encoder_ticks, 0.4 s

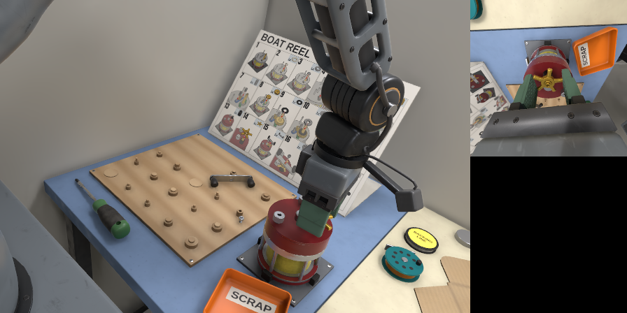R joints 18 35 107 0 38 -114, 483 -141 123, 0 0 -100, -99 -10 0, 45. Torso joints 519. Base. Camera 58 -277 455, 70 49 -52, 64 -75 15
2258,2445,3263,2047,2485,747,45,519,0,0,2048

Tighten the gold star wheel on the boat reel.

2257,2447,3260,2048,2486,1311,42,519,0,0,2048
